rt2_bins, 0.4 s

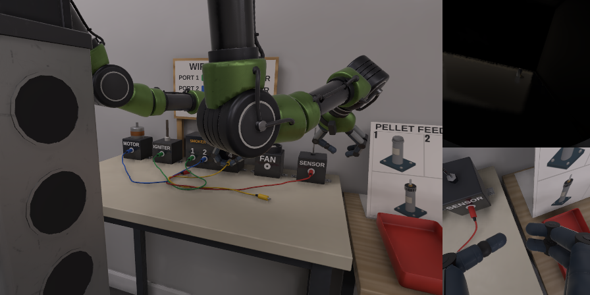R 504 -420 134, 48 -23 -85, -27 -96 11, 24, tips 0 -21 129, 12 21 131, -12 20 131. L 582 -65 29, 8 2 -100, 14 -99 -1, 5, tips 0 11 127, 12 -12 130, -12 -11 130. Base. Camera -303 -366 312, 91 34 -22, 35 -93 2

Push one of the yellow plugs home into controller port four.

0 128 128 128 128 128 128 206 128 128 128 128 128 128 128 128 128 121 128 128 128 128 128 255 128 128 128 128 128 128 128 128 128 128 128 128
